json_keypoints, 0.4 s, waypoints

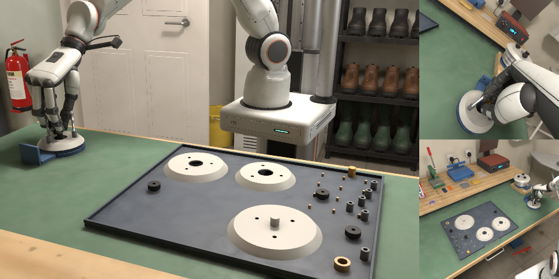R 633 -323 894, 9 1 -100, 100 1 9, 1, tips 21 56 176, 33 78 178, 9 78 178, -15 61 79, -31 59 72. Base. Camera 1359 528 1263, -81 -46 -36, -50 87 0
{"arm": {"points": [622.7, -324.3, 1013.5, 622.8, -323.3, 893.0, 643.8, -323.0, 894.9], "thumb": [21.1, 55.8, 176.3], "index": [33.4, 77.8, 177.9], "middle": [8.8, 78.4, 177.6], "ring": [-14.7, 61.1, 79.2], "little": [-31.3, 59.5, 71.7]}, "base": [0.0, 0.0, 0.000]}

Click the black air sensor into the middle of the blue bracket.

{"arm": {"points": [622.8, -324.1, 1010.2, 623.5, -323.2, 889.8, 643.4, -322.9, 891.6], "thumb": [22.6, 78.2, 167.7], "index": [30.8, 66.7, 173.5], "middle": [8.1, 67.1, 172.3], "ring": [-15.1, 61.6, 78.9], "little": [-30.6, 59.4, 71.7]}}
